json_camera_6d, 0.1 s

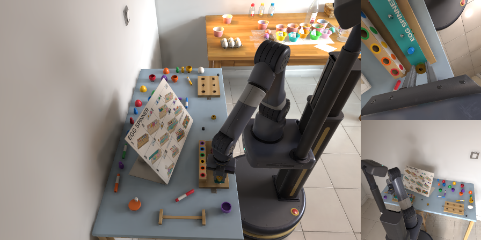R 165 242 1030, 5 71 70, 97 14 -20, 25. Base. Camera 957, -5 -71 -70
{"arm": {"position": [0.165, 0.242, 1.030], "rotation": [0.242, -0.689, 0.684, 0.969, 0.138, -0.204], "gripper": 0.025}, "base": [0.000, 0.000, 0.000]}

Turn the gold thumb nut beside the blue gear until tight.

{"arm": {"position": [0.165, 0.243, 1.029], "rotation": [0.515, -0.619, 0.593, 0.856, 0.333, -0.396], "gripper": 0.037}, "base": [0.000, 0.000, 0.000]}
